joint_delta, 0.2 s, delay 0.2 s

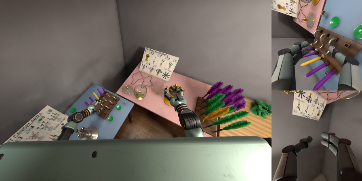R joints -36 12 136 0 -24 -90, 450 -243 1177, 97 8 -25, -12 98 -17, 23, tips 0 -20 145, 12 20 147, -12 20 147. L joints -22 27 97 61 -32 -35, 448 298 947, 68 -35 -64, -66 9 -75, 55, tips 0 42 146, 12 -30 147, -12 -30 147. Torso joints 936. Base. Camera 120 -1 1683, 54 -1 -84, -2 -100 0

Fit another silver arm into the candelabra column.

R500500500500501500501t500499500i500500500m500500500 L572469353572444243473t500481500i500510500m500510500 B500500500
